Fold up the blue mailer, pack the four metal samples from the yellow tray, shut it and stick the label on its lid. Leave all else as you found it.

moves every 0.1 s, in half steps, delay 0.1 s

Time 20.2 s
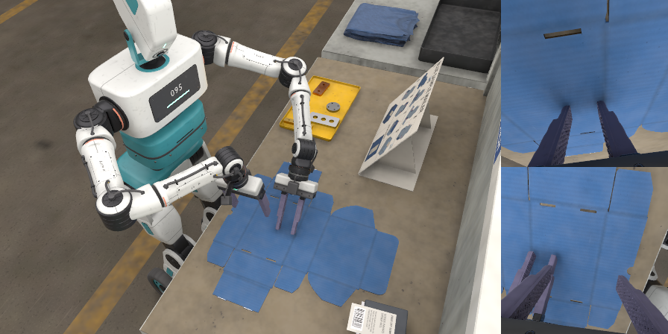C547 R483772459516597516410507543100e407705412 L509795453474578443591500459039e523722564

R454550515488506509500 L495528503
R445570519482508512500 L495530503
R447580519483508514500
R462578513484506512500 L495532505
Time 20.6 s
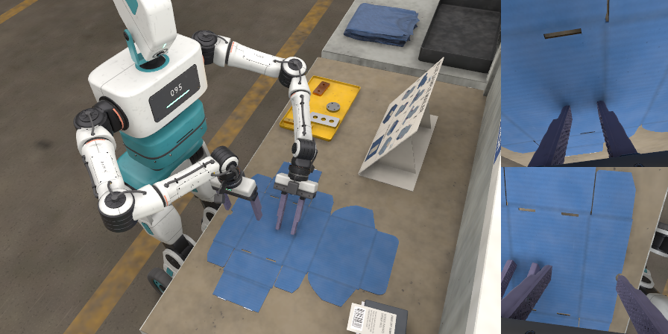C547 R472786464508600504412505547100e409709414 L509795453474578443591500459039e522722564

R479566505488504509500e524520515 L495534505
R492544500e517514512
R501526498499502502500e507506504
R503516497e502504501
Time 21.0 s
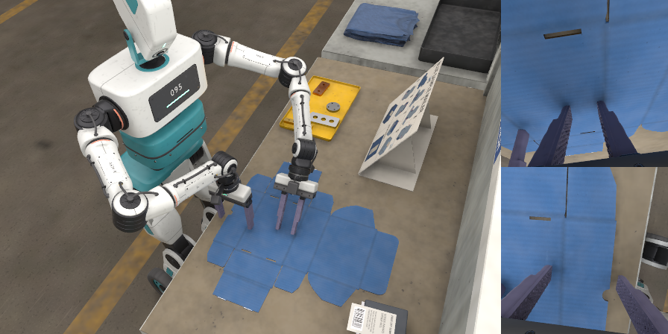C547 R469795465504600498413504549100e413713416 L509795453474578442591500459039e522722564

R505512497
R509510496
R515506492
R519504491
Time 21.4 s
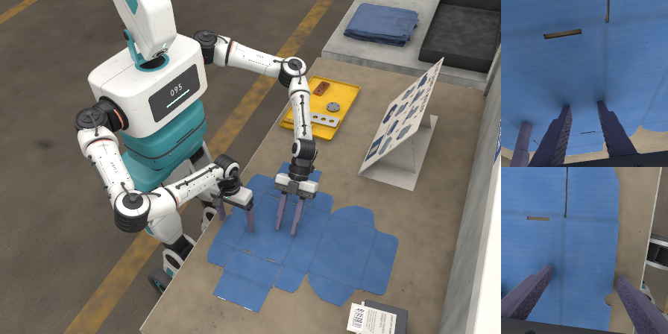C547 R471797464503600498413503549100e414714417 L509795453474578442591500459039e522722564

R517502492
hold
L495534503
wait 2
R513500493504500493500
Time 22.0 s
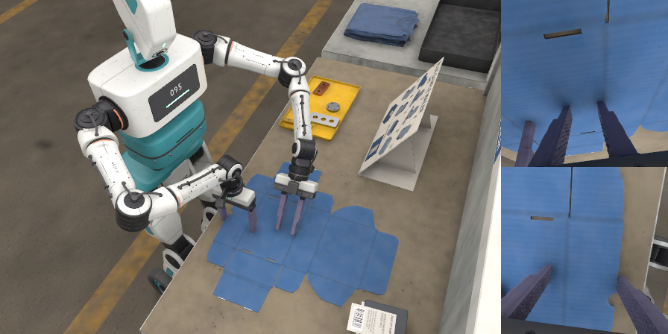C547 R471797464502600498413502549101e414714417 L509795453474578443591500459039e522722564

R513496493510500489500
R513494493515502486500
R513494493519502483500
R511492493518502481500
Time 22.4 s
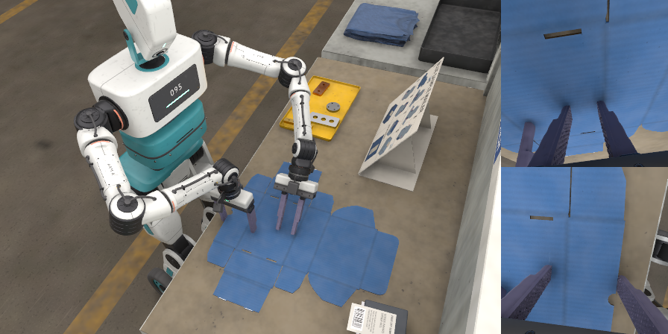C547 R471797464508599507413504549101e406715413 L509795453474578443591500459039e522722564

R511490495518500481500
R516490498513490487500
R517490502506480490500
R516492500502484493500
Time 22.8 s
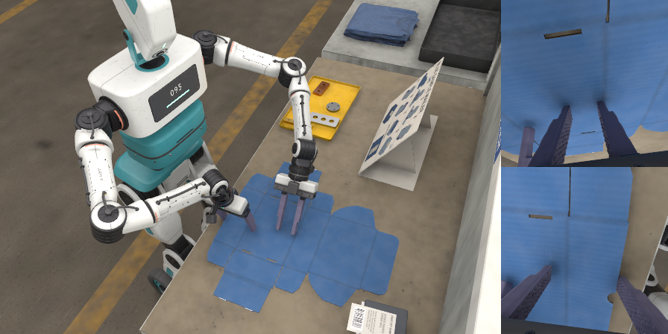C547 R472795464517597519411507545101e399716411 L509795453474578443591500459039e522722564

hold
R511498495499500496500
hold
hold
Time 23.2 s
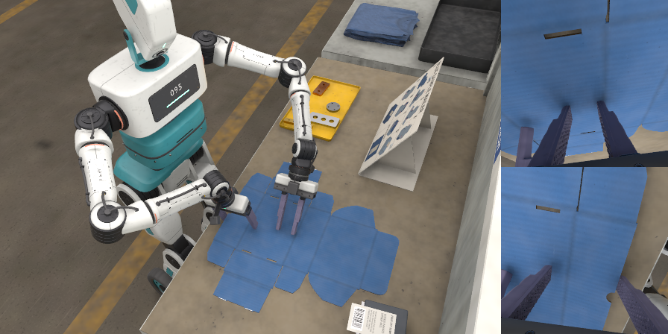C547 R472795465517596521409508540101e399716411 L509795453474578442591500459039e522722564

R512490491498502492500
R512484489497504488500
R514478488495504487500
R516474490494504485500
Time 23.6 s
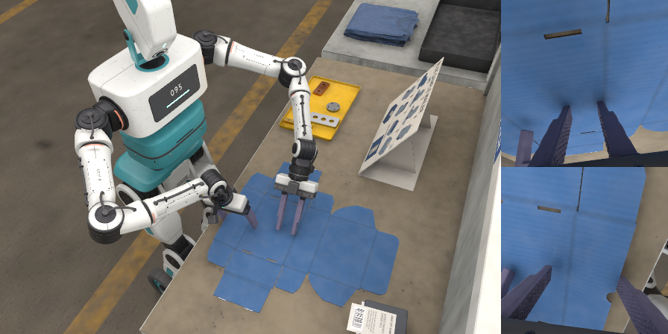C547 R472793464521596519410512541101e396715410 L509795453474578442591499459039e522722564

R518470488494504483500
R521464487493506481500
R527464483494504485500
R533466484
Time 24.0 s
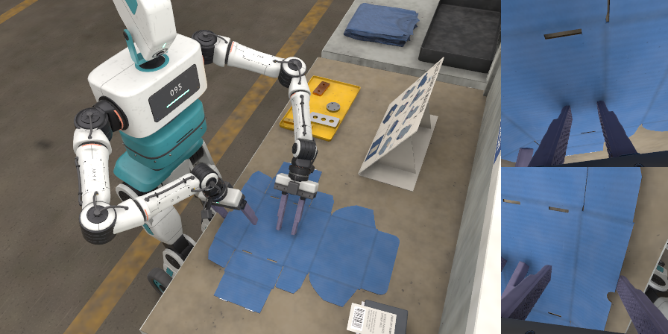C547 R474787463531594514412523542101e393713409 L509795453475578442591499459039e522722564

R538472480500502498500
R544478477500502502500e526482504
R546484477502504508500e537478508
R548486476501504512500e546488514
